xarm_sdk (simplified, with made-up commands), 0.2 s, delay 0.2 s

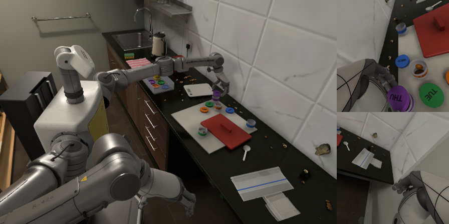R 402 -379 316, 0 0 -100, 100 0 0, 104, tips 9 -10 133, 25 112 135, 6 113 135, -11 113 131. L 762 548 83, -18 9 -98, -85 49 20, 49, tips 13 -15 134, 26 -81 136, 6 -80 136, -11 -47 60. Base. Camera 390 -676 855, 3 79 -61, 100 0 4
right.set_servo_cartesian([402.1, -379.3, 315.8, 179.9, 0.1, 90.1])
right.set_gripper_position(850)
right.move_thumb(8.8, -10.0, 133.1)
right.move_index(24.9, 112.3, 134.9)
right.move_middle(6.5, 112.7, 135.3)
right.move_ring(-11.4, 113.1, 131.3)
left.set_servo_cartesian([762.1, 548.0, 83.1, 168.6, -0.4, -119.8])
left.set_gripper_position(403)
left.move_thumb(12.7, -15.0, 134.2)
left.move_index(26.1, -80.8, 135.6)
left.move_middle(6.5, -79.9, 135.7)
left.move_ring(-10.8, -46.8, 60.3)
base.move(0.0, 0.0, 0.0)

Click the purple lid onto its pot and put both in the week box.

right.set_servo_cartesian([402.1, -379.3, 315.7, 180.0, 0.0, 90.1])
right.move_index(24.9, 112.2, 134.9)
left.set_servo_cartesian([764.5, 549.2, 73.1, 169.9, -0.4, -119.8])
left.set_gripper_position(280)
left.move_thumb(13.6, -28.8, 132.8)
left.move_index(25.4, -74.2, 134.5)
left.move_middle(6.4, -73.7, 134.2)
left.move_ring(-10.8, -46.1, 60.7)
